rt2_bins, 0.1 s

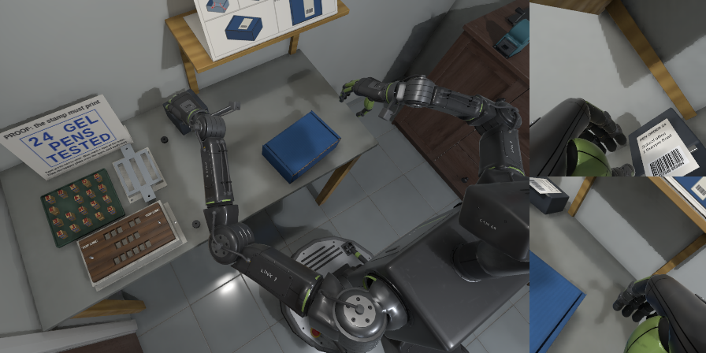R 509 -203 913, 18 5 -98, 95 23 18, 56, tips 15 11 124, 21 82 125, 4 83 125, -12 82 121, -27 85 109. L 762 264 894, 42 4 -91, -90 -13 -42, 22, tips 15 -28 125, 21 -65 126, 4 -65 125, -12 -66 122, -27 -68 109. Base. Camera 179 386 1668, 31 -26 -91, -53 -85 6

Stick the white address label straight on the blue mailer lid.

0 128 128 128 128 128 128 105 128 128 128 128 128 128 128 128 128 128 128 128 128 128 128 128 126 125 129 123 128 196 128 128 128 128 128 128 128 128 128 128 128 128 128 128 128 128 128 128
